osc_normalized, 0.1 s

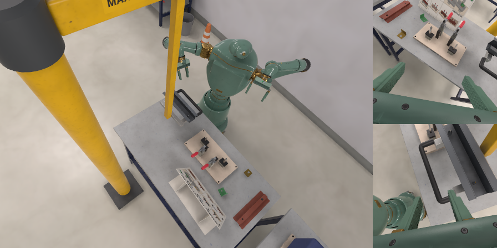R 453 -242 343, 27 46 -84, 87 -50 1, 50. L 373 264 413, 68 -1 -73, 3 -100 5, 110. Base. Camera 1430 153 1566, -46 -14 -88, -48 87 12

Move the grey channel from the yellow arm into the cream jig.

[0.000, 0.000, 0.000, 0.000, 0.000, 0.000, 0.10, 0.000, 0.000, 0.000, 0.000, 0.000, 0.000, -1.00, 0.086, 0.051, 0.027]
